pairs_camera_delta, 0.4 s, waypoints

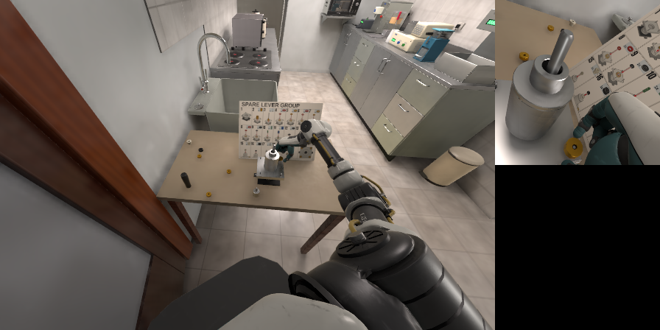R 165 -36 809, -15 74 65, -79 -49 38, 17, tips 15 25 124, 15 70 125, 6 44 70, -10 42 61, -22 39 56. Base. Head -29 46. Camera 672, 2 -67 -75

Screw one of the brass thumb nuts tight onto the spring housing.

position x=-1 y=-1 z=+1 rotation rx=+0.7 ry=-17.9 rz=-19.8 grip=-1 thumb thumb_x=+0 thumb_y=+0 thumb_z=+0 index index_x=+0 index_y=-2 index_z=+0 middle middle_x=+0 middle_y=+0 middle_z=+5 ring ring_x=+0 ring_y=-2 ring_z=+5 little little_x=+1 little_y=+0 little_z=+2 | base forward=+0 left=+0 turn_left=+0.0
